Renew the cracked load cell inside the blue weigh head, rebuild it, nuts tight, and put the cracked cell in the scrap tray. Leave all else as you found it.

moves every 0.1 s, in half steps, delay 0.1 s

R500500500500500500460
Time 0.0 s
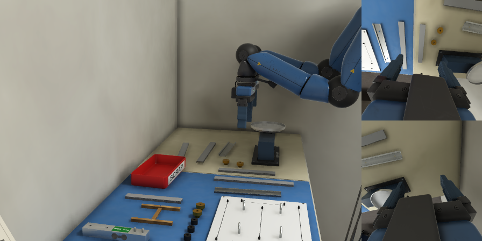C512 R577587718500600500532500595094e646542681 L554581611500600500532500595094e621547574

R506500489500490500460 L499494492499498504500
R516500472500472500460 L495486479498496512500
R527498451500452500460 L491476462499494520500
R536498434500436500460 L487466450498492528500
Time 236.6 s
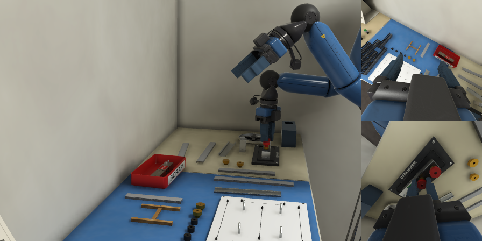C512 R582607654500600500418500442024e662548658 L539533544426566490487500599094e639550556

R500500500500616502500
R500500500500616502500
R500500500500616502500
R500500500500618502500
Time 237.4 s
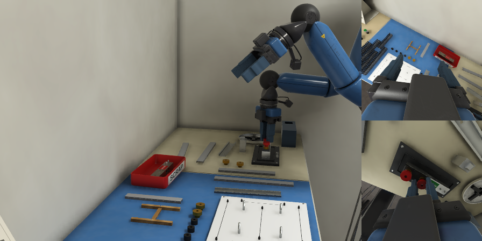C512 R582607654500600500459500591024e662548658 L539533544426566490487500599094e639550556

R502500498500616500500
R502500498500616500500
R502500498500616500500
R500500498500618500500
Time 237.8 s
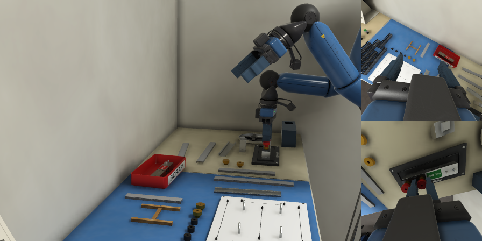C512 R582607654500600500544500590024e662548658 L539533544426566490487500599094e639550556

R500500498500616500500
R500500498500616502500
R500500498500616502500
R500500498500616502500
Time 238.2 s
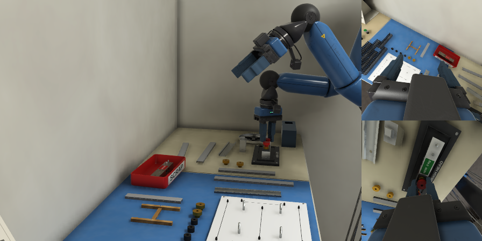C512 R582607654500600501597500522024e662548658 L539532544426566490487500599094e639550556

R500500498500616502500
R500500498500618502500
R500500498500610502510
R500500498500568502507
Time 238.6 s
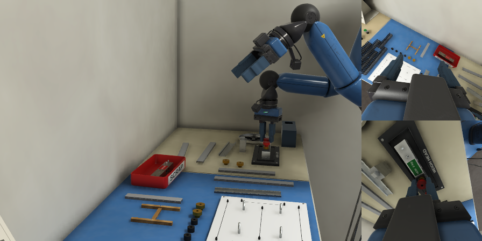C512 R582607654500600500579500439024e662548658 L539533544426566490487500599094e639550556

hold
hold
R500500500500492502500
R500500500500452500500
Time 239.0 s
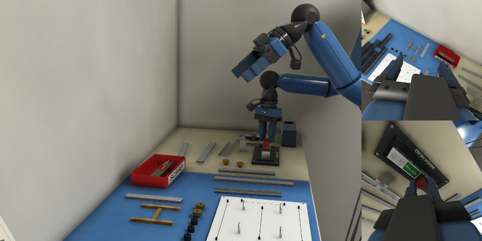C512 R582607653500600500567500426031e662548658 L539533543426566490487500599094e639550556

R500500500500408500500
R500498500500388500500
R500498500502386500500
R500500500502384500500
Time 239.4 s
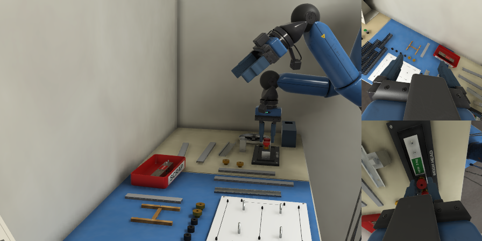C512 R582607653500600500599500484031e662548658 L539533544426566490487500599094e639550556

R500500500500384498500
R500500500500386498500
R500500500500386500500
R502500500500384500500
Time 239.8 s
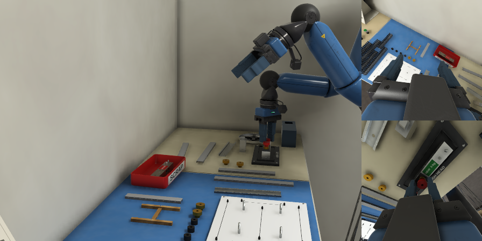C512 R582607653500600501576500565031e662548658 L539533543426566490487500599094e639550556

R500498500500384500500
R500498500500386500500
R500500500500386500500
R500500500502384498500
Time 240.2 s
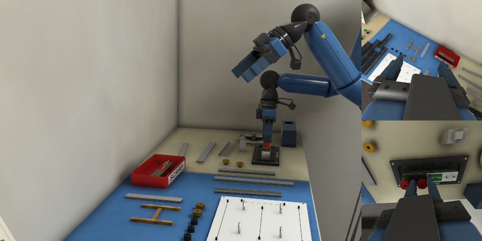C512 R582607653499600500499500600031e663548658 L539533544426566490487500599094e639550556

R500500500502384498500
R500500500500384500500
R502500500500386500500
R502498500500386500500
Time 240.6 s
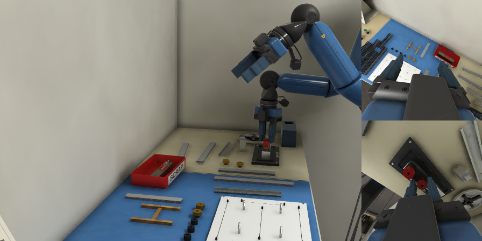C512 R582607653500600500423499563031e662548658 L539533543426566490487500599094e639550556

R500498500500384500500
R500500500500384500500
R500500500502386500500
R500500500502386500500
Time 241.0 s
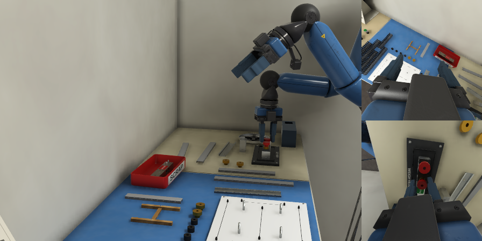C512 R582607653499600500402499482031e663548658 L539533544426566490487500599094e639550556

R500500500500384498500
R500500500500384498500
R500498500500394500469
R500498500500434500500
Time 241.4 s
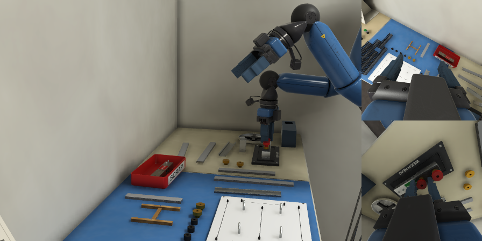C512 R582607653500600501450500413031e662548658 L539533544426566490487500599094e639550556

R502500500500476500500
hold
R500500500
hold
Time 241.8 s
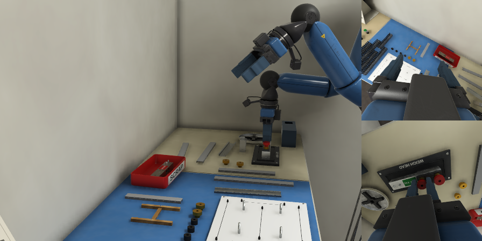C512 R582607654500600501468500405025e662548658 L539533544426566490487500599094e639550556

hold
hold
R498498500500550500500
R498498500500598502500
R498498500500614502500
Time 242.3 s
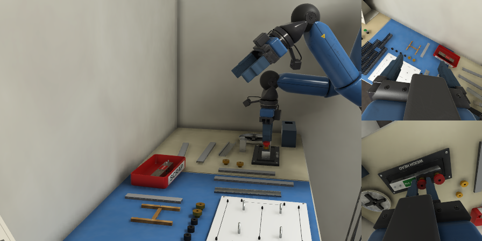C512 R582607654500600501455500411024e662548658 L539533544426566490487500599094e639550556

R498498500500616502500
R498498500500616502500
R498498500500616502500
R500498500500616502500
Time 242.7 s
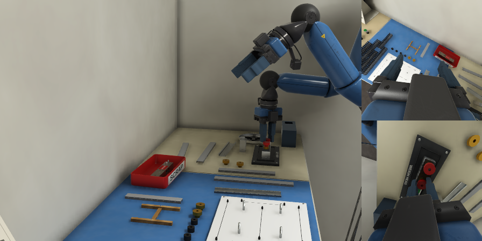C512 R582607654500600501403500477024e662548658 L539533544426566490487500599094e639550556

R500498500500616502500
R500498500500618502500
R500498500500618502500
R500498500500616502500
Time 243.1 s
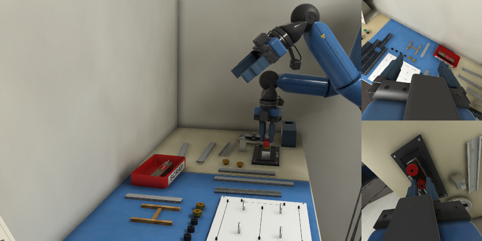C512 R582607654500600500414500552024e662548658 L539533544426566490487500599094e639550556

R500498500502616502500
R500498500502616502500
R500498500500616502500
R500498500500616502500
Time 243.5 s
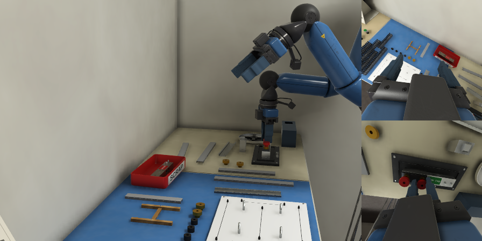C512 R582607654500600500497500600024e662548658 L539533544426566490487500599094e639550556

R502498500500616500500
R502498500500616500500
R502498498500616500500
R500498498500618500500
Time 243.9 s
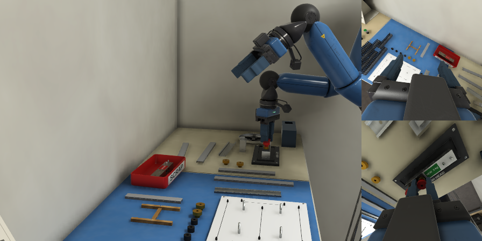C512 R582607654500600500575500567024e662548658 L539533544426566490487500599094e639550556

R500498498500618500500
R500498498500616502500
R500498498500616502500
R500498498500616502500
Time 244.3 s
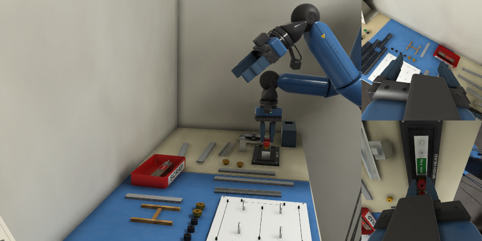C512 R582607654500600500599500484024e662548658 L539532544426566490487500599094e639550556

R500498498500608502510
R500498498500568502507
hold
R500498498500504500500
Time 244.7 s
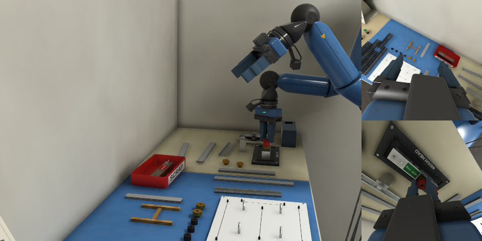C512 R582607654500600500563500423024e662548658 L539533544426566490487500599094e639550556

hold
hold
R500500500500490502500
R500500502500450500500
